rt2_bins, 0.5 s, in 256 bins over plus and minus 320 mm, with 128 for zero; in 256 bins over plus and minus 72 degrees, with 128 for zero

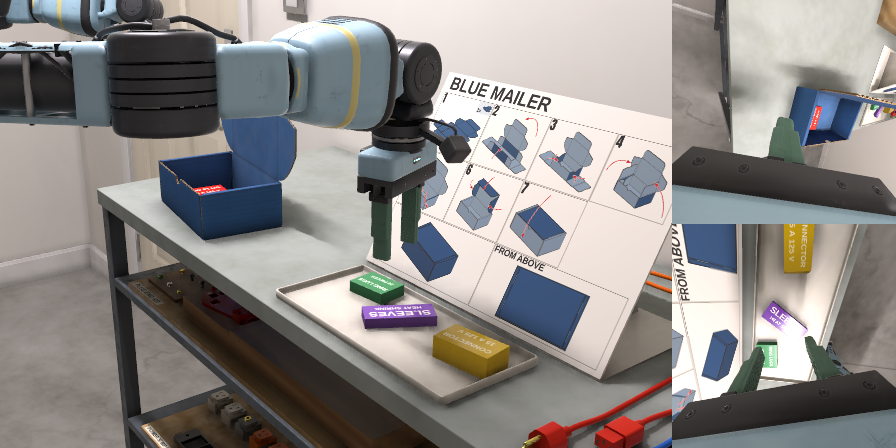R 527 -472 108, 0 0 -100, -90 -44 0, 57. L 520 227 134, 14 -50 -86, -4 -87 50, 0. Base. Camera -31 -1264 486, 48 81 -35, 86 -51 0

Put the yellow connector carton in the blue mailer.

0 131 79 123 128 128 108 122 128 128 128 128 128 128 254 128 128 128
